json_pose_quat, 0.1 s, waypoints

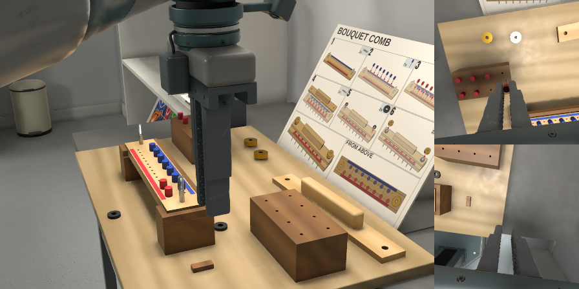R 452 -430 184, 0 0 -100, -2 -100 0, 18. L 635 57 170, 0 0 -100, -2 -100 0, 11. Camera 273 -921 441, 33 88 -35, 93 -37 -3
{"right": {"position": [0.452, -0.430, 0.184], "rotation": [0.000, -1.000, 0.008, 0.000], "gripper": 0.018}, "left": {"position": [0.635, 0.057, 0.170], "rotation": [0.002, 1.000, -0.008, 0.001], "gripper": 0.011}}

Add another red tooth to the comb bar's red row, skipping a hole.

{"right": {"position": [0.453, -0.431, 0.184], "rotation": [0.000, -1.000, 0.009, 0.002]}, "left": {"position": [0.557, -0.035, 0.188], "gripper": 0.000}}
